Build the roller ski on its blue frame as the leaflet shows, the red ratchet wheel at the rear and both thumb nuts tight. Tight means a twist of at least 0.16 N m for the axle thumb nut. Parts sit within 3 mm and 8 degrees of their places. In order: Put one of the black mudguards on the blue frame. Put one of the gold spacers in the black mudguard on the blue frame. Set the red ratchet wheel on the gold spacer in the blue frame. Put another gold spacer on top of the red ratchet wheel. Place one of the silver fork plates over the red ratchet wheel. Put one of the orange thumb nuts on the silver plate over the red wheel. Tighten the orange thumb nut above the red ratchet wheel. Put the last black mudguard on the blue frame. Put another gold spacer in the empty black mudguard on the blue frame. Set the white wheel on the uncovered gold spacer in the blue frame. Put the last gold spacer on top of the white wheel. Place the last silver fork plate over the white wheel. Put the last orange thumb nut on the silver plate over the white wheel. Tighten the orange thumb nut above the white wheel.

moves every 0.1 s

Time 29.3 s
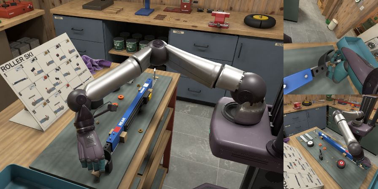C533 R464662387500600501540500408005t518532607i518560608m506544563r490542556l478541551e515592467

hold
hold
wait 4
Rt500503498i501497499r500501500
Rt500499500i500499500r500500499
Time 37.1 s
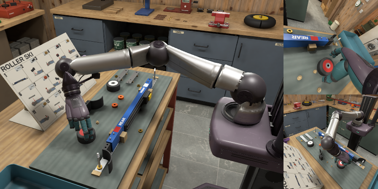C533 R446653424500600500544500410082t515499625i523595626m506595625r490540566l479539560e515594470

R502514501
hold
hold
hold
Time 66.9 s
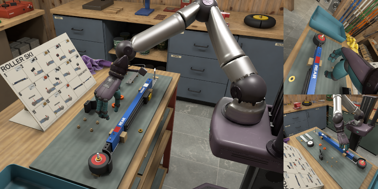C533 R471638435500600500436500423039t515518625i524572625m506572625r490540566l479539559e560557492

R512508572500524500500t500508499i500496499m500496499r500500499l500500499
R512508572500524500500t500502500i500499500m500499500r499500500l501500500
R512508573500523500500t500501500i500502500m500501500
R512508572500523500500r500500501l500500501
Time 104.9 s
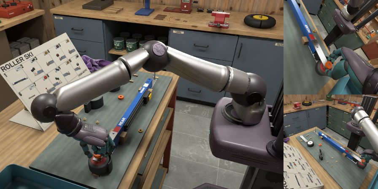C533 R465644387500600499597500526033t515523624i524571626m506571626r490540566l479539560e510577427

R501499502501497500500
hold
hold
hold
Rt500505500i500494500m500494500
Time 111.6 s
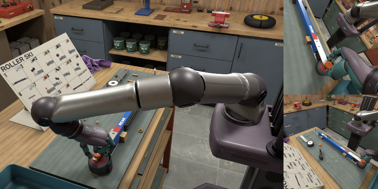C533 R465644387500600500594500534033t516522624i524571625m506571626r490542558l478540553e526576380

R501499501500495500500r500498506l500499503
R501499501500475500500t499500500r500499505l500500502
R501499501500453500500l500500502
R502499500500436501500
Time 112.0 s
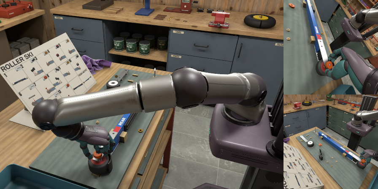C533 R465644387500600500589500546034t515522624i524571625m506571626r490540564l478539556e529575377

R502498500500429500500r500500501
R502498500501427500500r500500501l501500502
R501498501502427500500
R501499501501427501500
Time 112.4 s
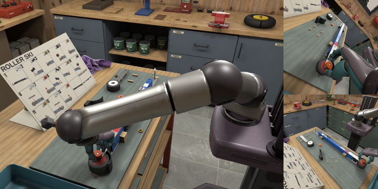C533 R465644387500600499520501598034t515522624i524571625m506571626r490540566l479539559e546564368

R502499501501427501500l500500501
R502499500501426501500
R502499500501426501500
R502499499501426501500
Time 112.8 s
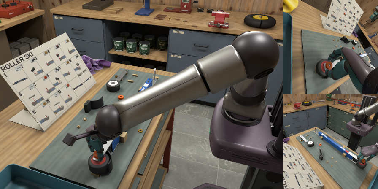C533 R465644388501600500441501581034t515522624i524571625m506571626r490540566l479539560e560549373

R502499500500429501500
R503499500500439501500
R502499500499449501500
R502498499499456501500e483479561
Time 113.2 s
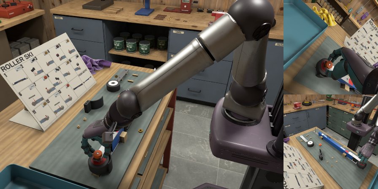C533 R465645388501600501402501521034t515522624i524571625m506571626r490540566l479539560e559536392

R501498500499460501500
R501497501499464501500
R500497501499466501500e478495570
R500497501499467501500
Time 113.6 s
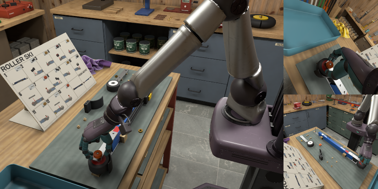C533 R465645387501600501402501479034t515522624i524571625m506571626r490540566l479539560e552531413

R500497500499467501500
R500497500499464501500e476513574
R500497500499459501500
R501497501498455500500e473530576
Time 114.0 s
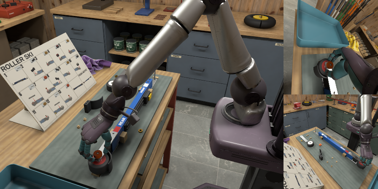C533 R465645387500600502419502442034t515522624i524571625m506571626r490540566l479539560e545535436

R500496501498447500500
R500496501498438500500
R499496501498431500500
R499497502498428500500
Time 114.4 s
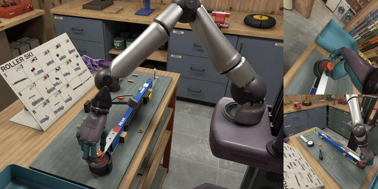C533 R465644387500600502472502404034t515522624i524571625m506571626r490540566l479539560e534549457

R500498503499428500500
R501499502499428500500
R502500502500427499500
R501500501500427499500
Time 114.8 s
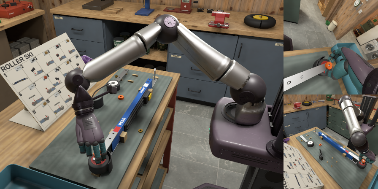C533 R465644387498600500551501414034t515522624i524571625m506571626r490540566l479539560e519568456

R501500501501427499500
R501499501501427499500
R502499501501427499500
R502499501501429499500e492508441
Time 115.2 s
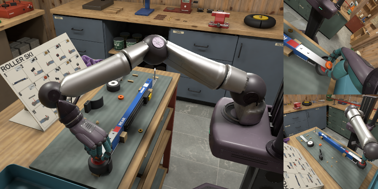C533 R465644387498600499598502480034t515522624i524571625m506571626r490540566l479539560e510578438

R502498501501446499500
R502497501501468499500
hold
hold
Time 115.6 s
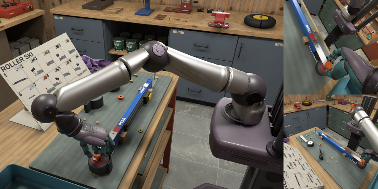C533 R465644387500600499596501527034t515522624i524571625m506571626r490540566l479539560e510578427

hold
hold
hold
Rt500503500i500497500m500496500
Rt500505500i500495500m500494500
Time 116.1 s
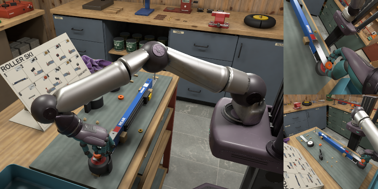C533 R465644387500600499596500527033t515523624i524571625m506571626r490540566l479539560e509578427

Ri500495500
Rt500504500i500495500m500494499
Rt500504500i500495500m500494499
Rt500499500i500495500m500494500
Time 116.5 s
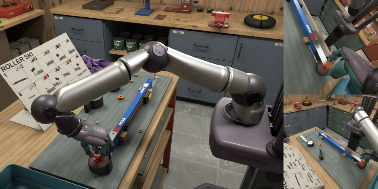C533 R465644387500600499596500527022t515527625i524565626m506563626r490540566l479539560e509578427

Rt500502499i499499499m500499499
Rt501508498i499497499m500498498r500500498l500500498
Rt501515496i499495498m500496497r500500497l501500497
Rt501515496i499494498m500494497
R501499500500502500500i499493498m500493498r500500497l501501497
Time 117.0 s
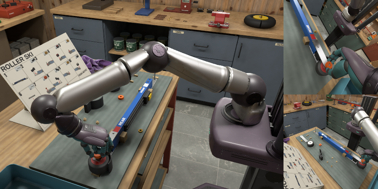C533 R465644387500600499596500527020t515529624i524564625m506563625r490540564l479539557e509578427

R502499500500519500500r500500497
R502499500500541500500l500500498
R502499501500560500500i499493498r500500497l500500498
R501499501500569500500
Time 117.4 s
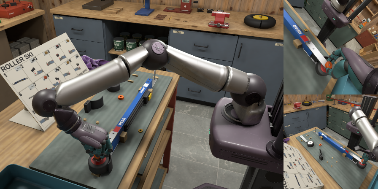C533 R465644387499600500600501492019t514529624i524564625m506562625r490540561l479539555e510577433

R501499501499572500500t503513497r500501497l500501498
R501499500499573500500
R502499500499573500500
R502499500499573500500r499501498l500501498
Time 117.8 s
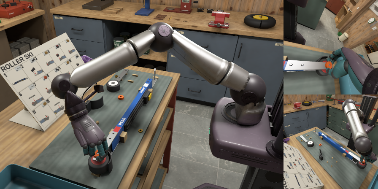C533 R465644387499600501563501422019t514528624i524564625m506562625r490541558l479540553e517568450

R502499501499573500500
R502499501499573501500
R502499501499573501500t503514496m500495498r500502499
R502500501499573501500
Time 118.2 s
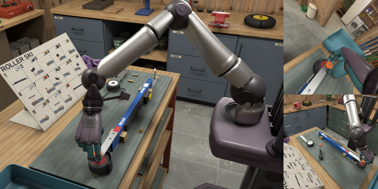C533 R465644387500600501485501401019t514528624i524563625m506562625r490542556l478541551e531551456

R502500501499567501500
R502500501499558501500
R502500501500551501500
R502500500500545501500
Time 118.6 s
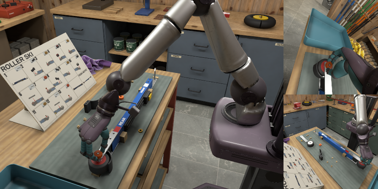C533 R465644387501600500424501435019t514529624i524563625m506562625r490543556l478541551e543536440

R502499500501539501500e525481426
R502499500500535501500
R502500500501532501500
R502500500501532501500e524502428
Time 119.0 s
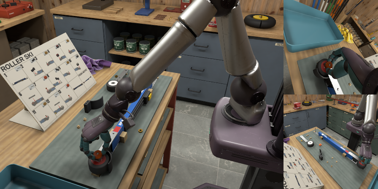C533 R465645388501600499404500472019t514529624i524564625m506562625r490543556l478541551e551531417

R502499499501533501500
R502499499501536500500e524514430
R502499499501537500500t505513497
R502499500501542500500
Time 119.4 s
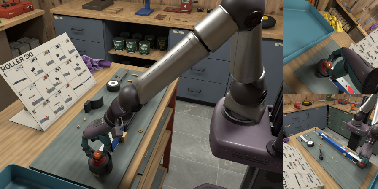C533 R465644388501600499401501511019t514529624i524564625m506563625r490543556l478541551e559535395

R501499500501552501500
R501499499501562501500
R501499499502569501500e499555436
R501499499502572500500
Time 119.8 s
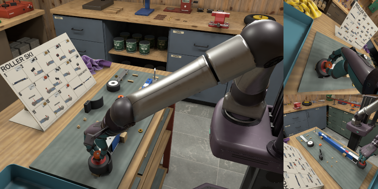C533 R465644388500600499428501569019t515529624i524564625m506562625r490543556l478541551e563548372

R501499499501573500500
R501499499501573500500
R501499499500573499500
R501500499500572499500
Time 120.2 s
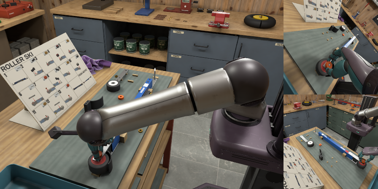C533 R465644387499600500502500600019t515529624i524564625m506562625r490543556l478541551e552565364

R501500500500572499500
R501500500500571499500
R501499501499569499500
R501499501499563499500e456513540
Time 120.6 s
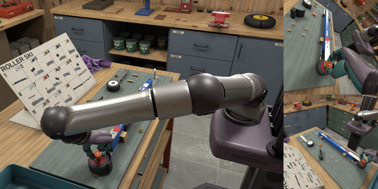C533 R465644387499600500574501567019t516529624i524565625m506563625r490543556l478541551e533576372

R501499501499544499500
hold
R502499501499508499500
hold
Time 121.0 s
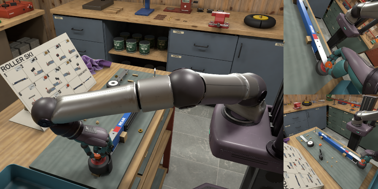C533 R465644387499600500594501534019t516529624i524565625m506562625r490543556l478541551e526577379

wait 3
Rt501507498i499496499m500497499
Rt500501500i500501500m500500501
Rt500498500i500502500m500502500
Rt500496500i500505500m500504500
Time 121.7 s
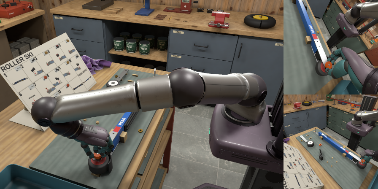C533 R465644387500600500594500534023t515527624i524566625m506564626r490543556l478541551e526577379

Rt500495500i500506500m500508499r500499502l500499501
Rt500495500i500504500m500508500r500497503l501497503
Rt500498500m500505500r500499505l500498505
Rm500501500r500499503
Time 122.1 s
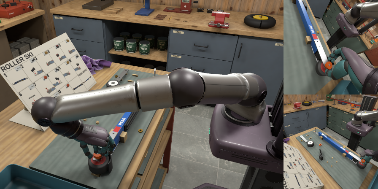C533 R465644387500600500594500534034t515522624i524571625m506571625r490541560l478539555e526577379

R501499500500488500500r500500502l500500503
R501499500500466500500r500501504
R501499500500445501500r500501504l501500502
R501499500500433501500
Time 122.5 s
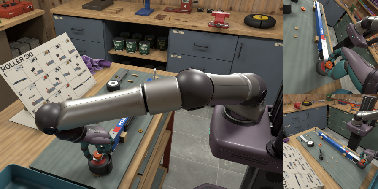C533 R465645387500600499574501567033t515523624i524571625m506571625r490542564l478539557e530575375

R502498501501428501500r500500502l501500502
R501498501501427500500r500499501
R501498501502427500500l500500502
R501498501502427500500
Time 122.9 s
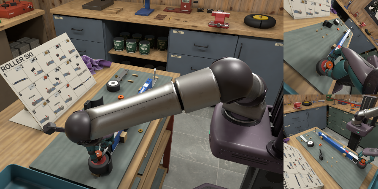C533 R465645387500600499512501599033t515523624i524571625m506571625r490541565l479539559e548564367

R502498501501427501500r500499501
R502498500500426501500
R503499500500426501500
R502499500500427501500
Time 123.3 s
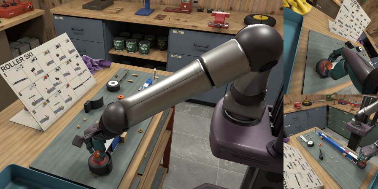C533 R465645388501600500427501569033t515523624i524571625m506571625r490540566l479539560e561548373

R502500500500433501500
R502499500500443502500
R502498500499452502500
R502498500499458501500e481480566
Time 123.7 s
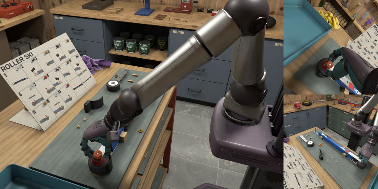C533 R465645387501600501401501511033t515523624i524571625m506571625r490540566l479539560e559535393

R501497500499462501500
R500497501499464501500e478492569
R500497501499466501500
R500497501499467501500
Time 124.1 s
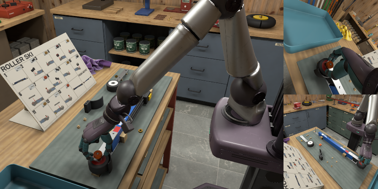C533 R465645387501600501405501470033t515523624i524571625m506571625r490540566l479539560e552532415

R500497501499466501500e477509573
R500496500499462501500
R500497500498458500500e474525577
R500496500498452500500
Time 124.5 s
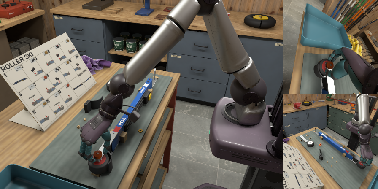C533 R465645387501600502426502433033t515523624i524571625m506571625r490540566l479539560e544536438

R500496501498443500500
R500496502498435501500
R500497503498430501500
R500498503498428500500
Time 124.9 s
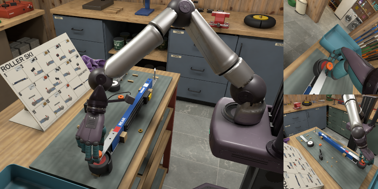C533 R465644387499600501490501401033t515523624i524571625m506571625r490540566l479539560e532552459

R500498502499428499500
R500499502500427499500
R501500502500427499500
R502500501500427499500
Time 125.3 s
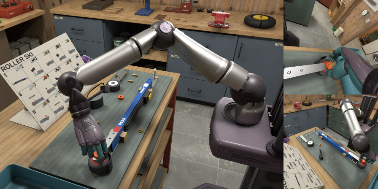C533 R465644387499600500566501425033t515523624i524571625m506571625r490540566l479539560e517570454

R502500501500427499500
R502499501501427499500
R502499501501427499500
R502498501501434499500e495503445
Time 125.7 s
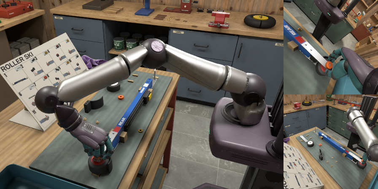C533 R465645387499600499600501498033t515523624i524571625m506571625r490540566l479539560e509579436

R501498501501455499500
R501497501
hold
hold
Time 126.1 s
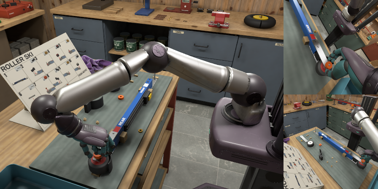C533 R465644387500600499596500527033t515523624i524571625m506571625r490540566l479539560e509578427

hold
Rt500502500i500498500m500498500
Rt500505500i500496500m500495500
Ri500496500
Rt500504500i500496500m500495500
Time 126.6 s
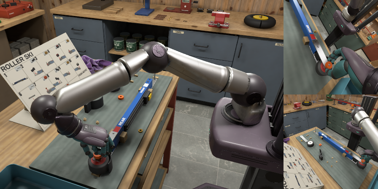C533 R465644387500600500596500527028t515525624i524568625m506568625r490540566l479539560e509578427

Rt500504500i500496500m500495500
Rt500499500i500496500m500495500
Ri500495500m500495500
R502500501500516500500t500505499i499499499m500499499r500500499l500500499
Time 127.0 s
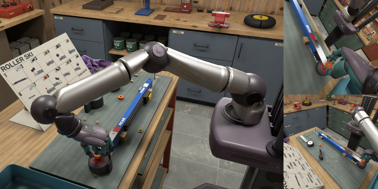C533 R465644387500600500596500527023t515526625i524564626m506563626r490540566l479539560e509578427

R501500501500538501500t501511498i499497499m500497498r500500497l501500498
R501500501500559500500t501516496i498495498m500495497l501500497
R501499501500569500500i499494498r500500497
R502499501499573500500t503514496i499493498m499493497r500500497l501500497
